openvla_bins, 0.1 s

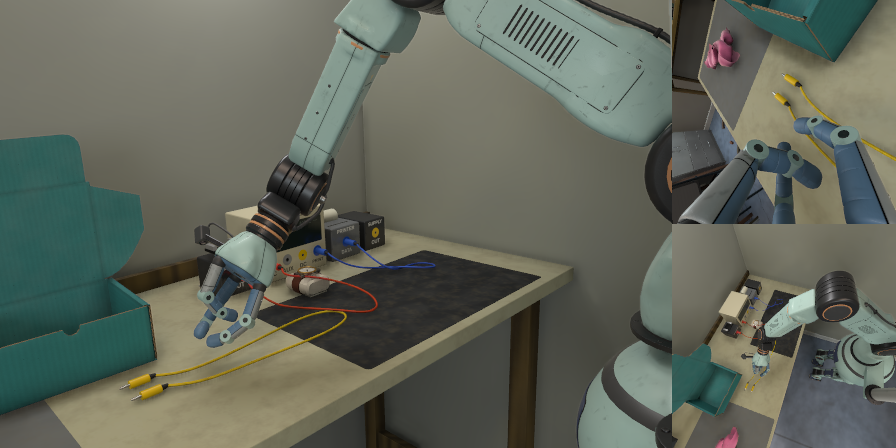R -185 147 764, -51 82 -25, 58 55 60, 31, tips 0 28 103, 19 11 146, -18 11 146. Base. Camera 391, -5 -97 -24

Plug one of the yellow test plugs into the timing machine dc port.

128 129 127 128 128 127 55 128 128 128 128 128 128 128 128 128 128 128 128
